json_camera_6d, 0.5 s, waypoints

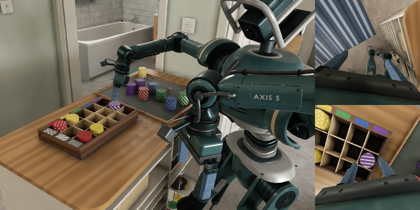R -203 -47 1251, -31 85 43, -8 -47 88, 62. L 80 154 594, -6 88 46, -31 -46 83, 110. Base. Camera 659, 6 -88 -46
{"right": {"position": [-0.203, -0.047, 1.251], "rotation": [-0.948, -0.234, -0.216, -0.084, -0.470, 0.879], "gripper": 0.062}, "left": {"position": [0.080, 0.154, 0.594], "rotation": [-0.950, 0.093, -0.299, -0.308, -0.456, 0.835], "gripper": 0.110}, "base": [0.000, 0.000, 0.000]}

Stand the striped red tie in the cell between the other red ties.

{"right": {"position": [-0.148, -0.125, 1.294], "rotation": [-0.949, -0.231, -0.216, -0.086, -0.470, 0.879], "gripper": 0.072}, "left": {"position": [0.080, 0.154, 0.594], "rotation": [-0.950, 0.093, -0.299, -0.308, -0.456, 0.835], "gripper": 0.110}, "base": [0.000, 0.000, 0.000]}
